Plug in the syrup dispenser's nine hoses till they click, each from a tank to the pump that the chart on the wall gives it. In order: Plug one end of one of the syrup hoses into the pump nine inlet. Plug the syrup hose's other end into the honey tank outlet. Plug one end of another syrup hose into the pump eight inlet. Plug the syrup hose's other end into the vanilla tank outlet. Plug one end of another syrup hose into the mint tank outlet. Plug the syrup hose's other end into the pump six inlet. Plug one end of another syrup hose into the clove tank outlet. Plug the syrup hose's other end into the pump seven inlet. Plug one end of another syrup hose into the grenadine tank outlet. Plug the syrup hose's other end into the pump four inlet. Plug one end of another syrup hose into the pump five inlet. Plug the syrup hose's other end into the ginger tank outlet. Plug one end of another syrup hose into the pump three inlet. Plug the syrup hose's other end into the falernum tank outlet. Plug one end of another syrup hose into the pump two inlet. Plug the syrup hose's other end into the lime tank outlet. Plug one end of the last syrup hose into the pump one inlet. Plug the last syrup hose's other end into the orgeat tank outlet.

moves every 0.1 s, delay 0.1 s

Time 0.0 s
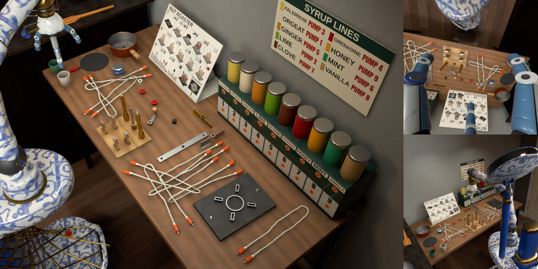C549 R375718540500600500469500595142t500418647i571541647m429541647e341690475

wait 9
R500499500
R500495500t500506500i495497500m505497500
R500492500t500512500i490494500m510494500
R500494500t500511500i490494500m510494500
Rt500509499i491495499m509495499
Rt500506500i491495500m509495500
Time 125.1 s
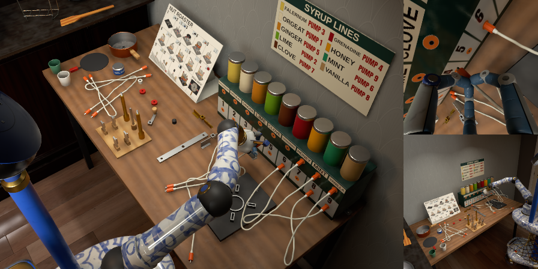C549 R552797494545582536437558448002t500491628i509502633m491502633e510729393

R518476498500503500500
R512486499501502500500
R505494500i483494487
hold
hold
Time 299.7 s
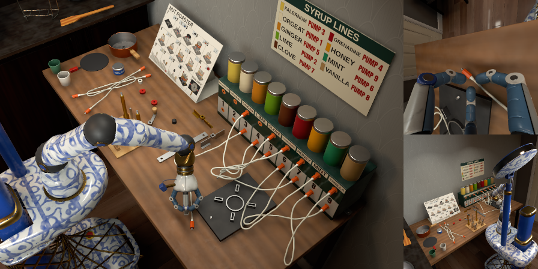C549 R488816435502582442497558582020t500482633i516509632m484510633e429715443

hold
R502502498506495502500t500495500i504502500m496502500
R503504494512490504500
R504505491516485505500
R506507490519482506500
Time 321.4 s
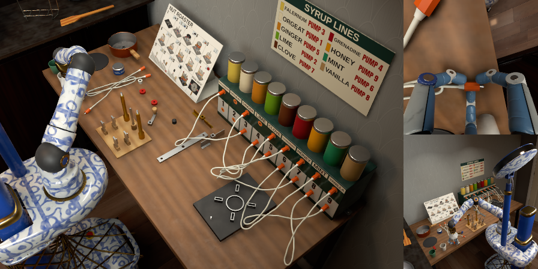C549 R352829594500600500403500523020t500483632i516509632m483510632e393731534

R500490500i498500500
R500488500m503498499
R500490500t500501500i499501500m502499499
R500494500
R500497500
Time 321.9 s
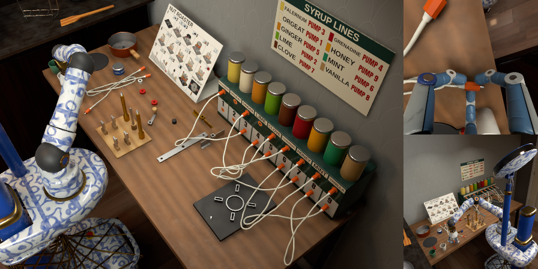C549 R352825594500600500403500523019t500483632i515508631m484509632e394729533

Ri499500500m503498499
hold
R501500498500499500500
R505500492500493500500
R511499486500487500500
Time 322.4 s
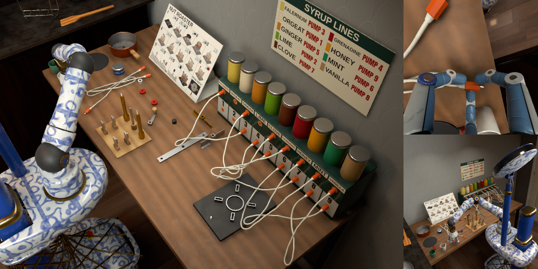C549 R352824594500600500402500522019t500483632i515508632m484509632e394728532

R514499481500483500500e519493488
R516500478500481500500m503498498
R515501479500481500500i498500499m503497498
R513503482499482500500t500502499i497500499
R509508488499489500500
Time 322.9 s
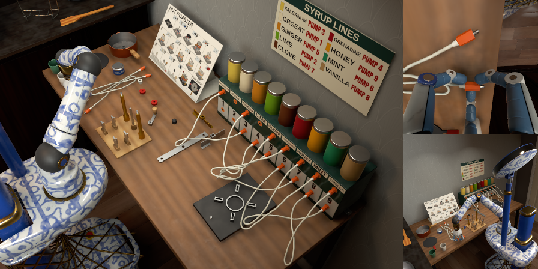C549 R359824584500600501400500490019t500483632i515508632m484509632e403724526

R505511494499496500500i498500499m503498498
R502507498t500501500i500499500m501499500
R500502499500500500500t500499500i501500500m500501500
Rt500498500i502501500m499501500
Rt500497500i502502500m498501500
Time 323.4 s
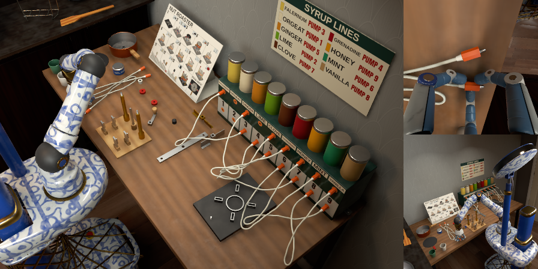C549 R362828580500600500402500480019t500483632i515507632m483509633e405725525

Rt500497500i503502500m498501500
Rt500496500i504502500m496502500
Rt500496500i503502501m498501500
Ri503502501m499501500
hold
